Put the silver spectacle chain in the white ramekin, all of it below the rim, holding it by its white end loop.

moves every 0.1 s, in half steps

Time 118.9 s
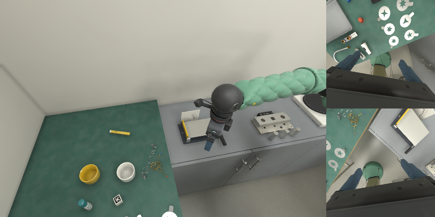C549 R543641335500600500546500589110e664604371 L495632218500600500546500589110e489594093

R502496496500500500487 L502498496
R496500498
R487504504500500500476
R468514513
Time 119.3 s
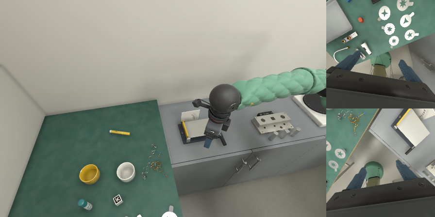C549 R541642336500600500546500589085e662605371 L495632218500600500546500589110e489594093

R449526522500500500487
R431536528e432498497
R419544533501500501488e421498493 L500498497
R415546534e417502492
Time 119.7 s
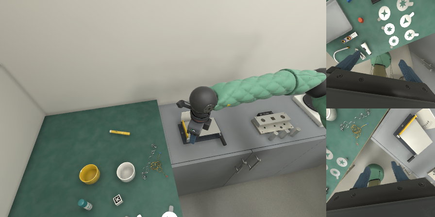C549 R526651343500600500546500589060e652604370 L495632218500600500546500589110e489594093

R413550538501500501487e414510492
R415550537e410512490
R416552536501500501488e411516489
R416556536e409520486
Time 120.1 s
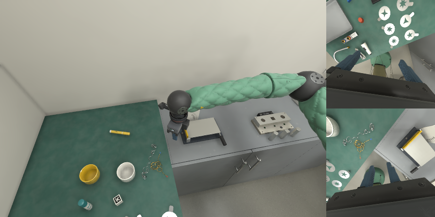C549 R508662351501600500546500589035e636606369 L495632218500600500546500589110e489594093

R418562534501500501487e410526484
R423564532e412530483
R426570532
R434576528
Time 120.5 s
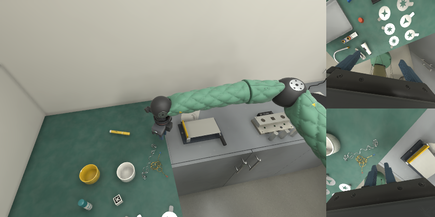C549 R492677358501600499546500589022e621611366 L495632218500600500546500589110e489594093

R439584525
R454584520
R468580513e444542486
R483564505e457530488
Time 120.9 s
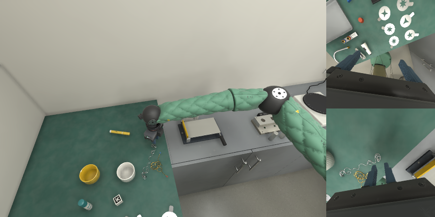C549 R483694362501600500546500589022e610619364 L495632218500600500546500589110e489594093

R494540503e472526493
R500518500
R501504499
L501498499
hold
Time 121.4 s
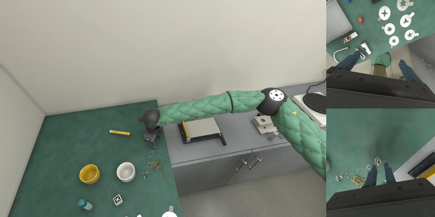C549 R483699363500600500546500589022e609622364 L495632218500600500546500589110e489594092

hold
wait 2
R503492497
R504492496
hold
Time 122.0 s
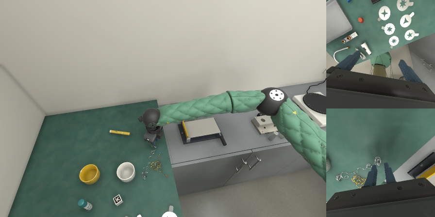C549 R483698362500600500546500589022e609621364 L495632218500600500546500589110e489594093

hold
hold
R503498497500500500494
R506500495500502500500
R507502493
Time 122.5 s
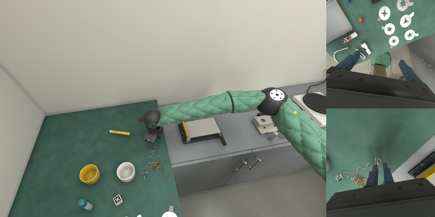C549 R484699362500600500546500589016e610622364 L495632218500600500546500589110e489594093

R509504492500504500500
R509504492
R509504492500504500500
R509504492
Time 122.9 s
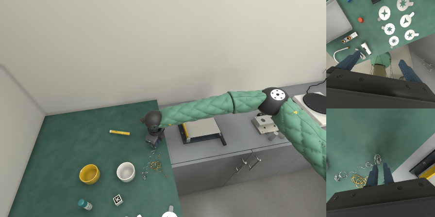C549 R485700361500600500549500587016e611622364 L495632218500600500546500589110e489594093

R509504492500502500500
R509504492500504500500
R508504490
R508504490500504500500
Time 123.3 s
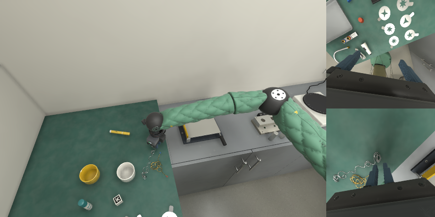C549 R486702359500600500550500586016e612622365 L495632218500600500546500589110e489594093

R509504492
R509504492500502500500
R509504492500504500500
R507504493
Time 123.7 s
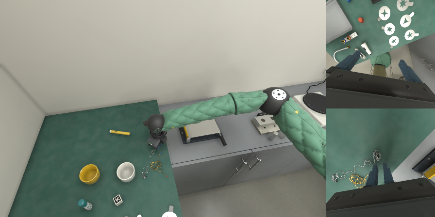C549 R488703358500600500553500585016e613623365 L495632218500600500546500589110e489594093

R507504493
R506504495500502500500
R504504496
R503504497
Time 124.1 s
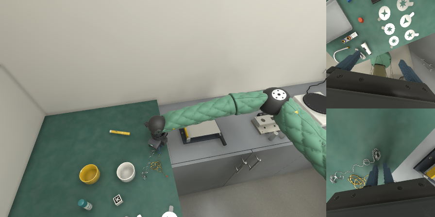C549 R489705357500600500553500585016e613623366 L495632218500600500546500589110e489594093

R501502499
R501502499
R501502499
R501502499
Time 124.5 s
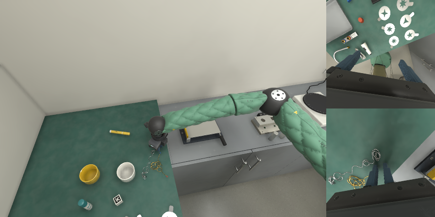C549 R489706357500600500553500585016e613624366 L495632218500600500546500589110e489594093

R501502499
R501502499
R501502499
R501496499
hold
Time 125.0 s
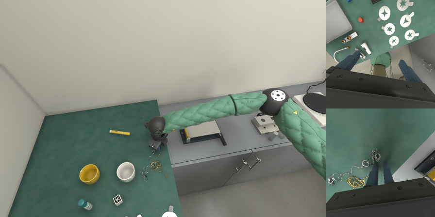C549 R489707357500600500553500585016e613624366 L495632218500600500546500589110e489594093

hold
hold
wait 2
R499498499
R494498500
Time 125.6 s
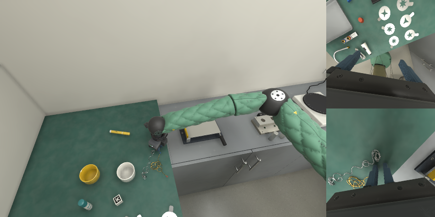C549 R488707357500600500553500585016e613624366 L495632218500600500546500589110e489594093

R490498501
R487500501
R487500504
R489500502501500501484
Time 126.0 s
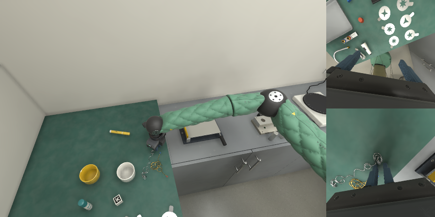C549 R486707358500600500554500584016e611625365 L495632218500600500546500589110e489594093

R494500503
hold
hold
R501500499
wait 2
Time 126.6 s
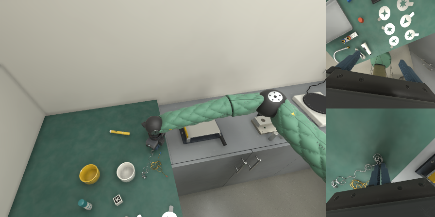C549 R485707358500600500554500584006e610625365 L495632218500600500546500589110e489594093

R506498497
R512496495
R516494494
R519492491
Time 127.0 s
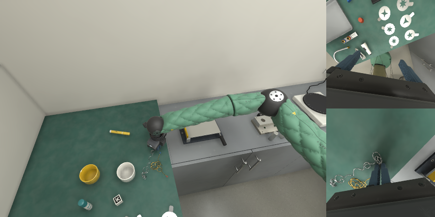C549 R487707358500600500553500585006e612625365 L495632218500600500546500589110e489594093

R516484494
R513472494499498499500
R505450493
R498430489
